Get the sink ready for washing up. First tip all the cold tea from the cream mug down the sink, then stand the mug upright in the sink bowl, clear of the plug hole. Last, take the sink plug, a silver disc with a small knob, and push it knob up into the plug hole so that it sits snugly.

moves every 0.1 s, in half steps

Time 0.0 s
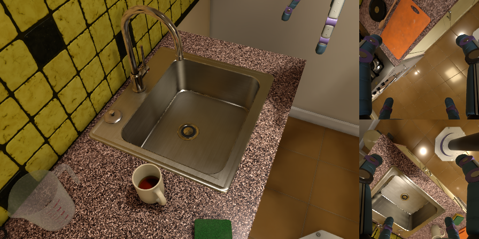C551 R593609416500600500455500410195t500390679i609500679m500609679r391500679 L542603219458591506542514590195t500610679i610500679m500390679r390500679

Rt500501500i499500500m500499500r501500500
R494504498498500502500t500512500i488500500m500488500r512500500
R484510496494500502500
R468518496490498504500t500510499i490500499m500490499r510500499
R454524492486498508500t500506499i490500499m500490499r510500499
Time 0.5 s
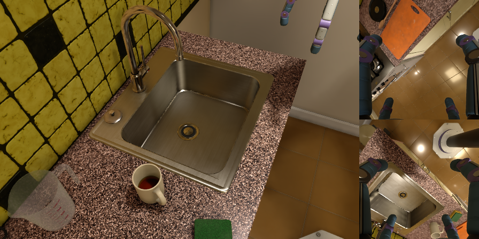C551 R588612415498600495456494410172t500404679i596500679m500596679r404500679 L542603219458591506542514590195t500610679i610500679m500390679r390500679

R438534489480500512500t500505500i489500500m500489500r511500500
R422542489474502516500t500505500i488500500m500488500r512500500
R414548489470502518500t500507500i487500500m500487500r513500500
R410550487468504520500t500508500i488500500m500488500r512500500
R412550485468504520500t500509500i488500500m500488500r512500500
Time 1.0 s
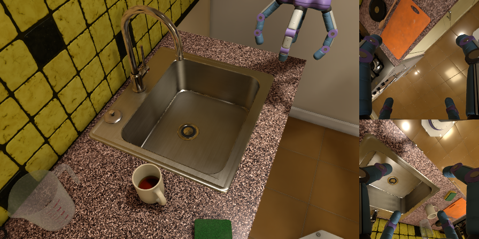C551 R567624411483594470458465416142t500415679i577500679m500577679r423500679 L542603219458591506542514590195t500610679i610500679m500390679r390500679

R416550485468504520500t500509500i489500500m500489500r511500500
R422550485468504520500t500509500i495500500m500495500r505500500
R428548485468504520500t500509500i495500500m500496500r504500500
R440546487468506520500t500509500i497500500
R448542488470506520500t500503500i494500500m500494500r506500500
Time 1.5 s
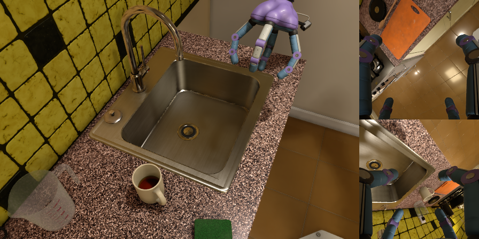C551 R548637407466577446463436432119t500429679i567500679m500568679r432500679 L542603219458591506542514590195t500610679i610500679m500390679r390500679

R452540490470508522500t500503500i499500500m500498500r501500500
R454538490470510522500t500509499i488500498m500488498r512500498
R462536494472510520500t500502500i502500500m500501500r499500500
R470530496476512518500t500501500
R474528498478512516500i506500501
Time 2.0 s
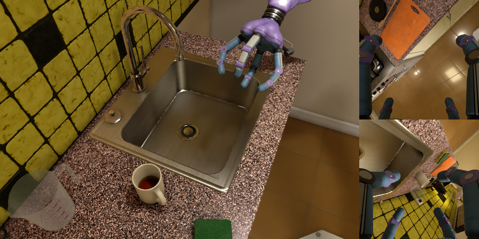C551 R539644405452557433471418451111t500433678i564500679m500564679r436500679 L542603219458591506542514590195t500610679i610500679m500390679r390500679

R478526496478514514500
R480526492474518516500
R482526490474522514500
R488524488474524512500
R492520486476524508500
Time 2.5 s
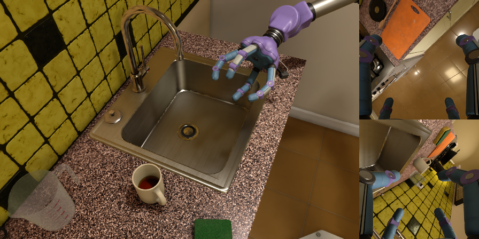C551 R533651403433532433477405478113t500433678i566500679m500566679r434500679 L542603219458591506542514590195t500610679i610500679m500390679r390500679

R494516484476524506500
R496514482476526502500
R498512480476530500500
R498512480478530496500
R498510482480530492500
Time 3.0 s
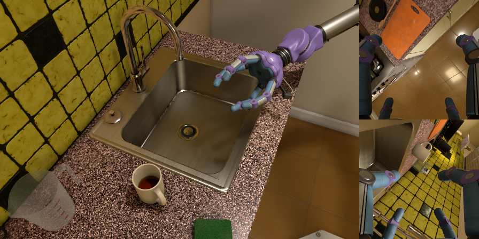C551 R531654399418519445475403503113t500433678i566500679m500566679r434500679 L542603219458591506542514590195t500610679i610500679m500390679r390500679

R498508484482530490500
R498504486484526490500
R498500490488520490500
R496500492490516490500
R494500486488518488500
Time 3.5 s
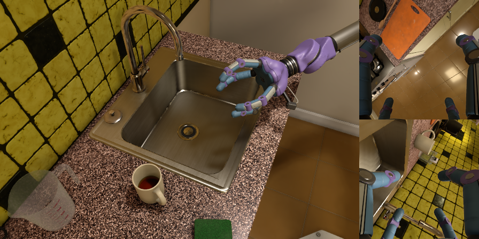C551 R531655396410520462470407522113t500433678i566500679m500566679r434500679 L542603219458591506542514590195t500610679i610500679m500390679r390500679

R490498478486522484500
R486496470484524478500
R484492464486520476500
R478490468490512476500
R470494472492506476500
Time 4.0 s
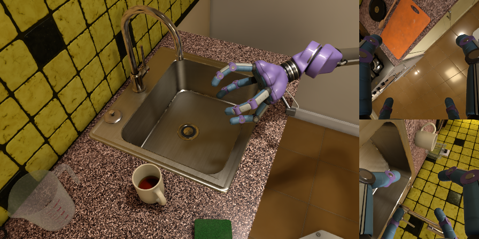C551 R526653389410534474458418540113t500433678i566500679m500566679r434500679 L543603219458591506542514590195t500610679i610500679m500390679r390500679

R464496468494500476500
R456500462498494476500
R448502460500488476500
R442502455502486478500
R440502449502486478500
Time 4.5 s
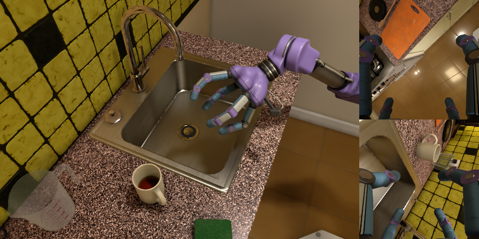C551 R513654378421551466439430537113t500433678i566500679m500566679r434500679 L543603219458591505542514590195t500610679i610500679m500390679r390500679

R435500443502486478500
R429500439504486474500
R425500433506490472500
R427498427508494470500
R433496425510496470500
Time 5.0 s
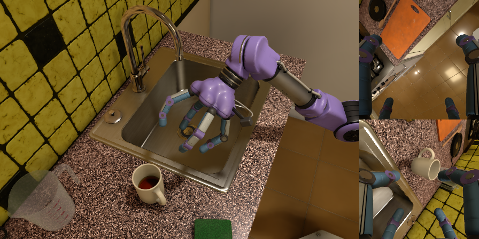C551 R494654360440570461420446527113t500433678i566500679m500566679r434500679 L543603219458591505542514590195t500610679i610500679m500390679r390500679

R441496433510496474500
R453496444508496480500
R466498460506496486500
R476498474504498490500
R488500486
